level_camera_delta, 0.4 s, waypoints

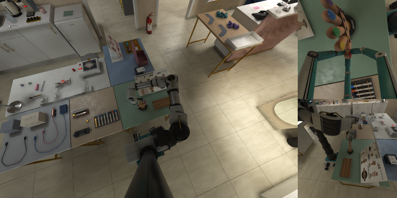R -148 1064 393, 3 100 6, -46 6 -89, 13, tips 0 -12 199, 13 7 199, -10 7 198. Base. Camera 1234, 0 92 40, 100 0 0

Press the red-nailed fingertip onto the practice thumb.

R501513500500504500511t500523491i468483484m530482484 B500500500
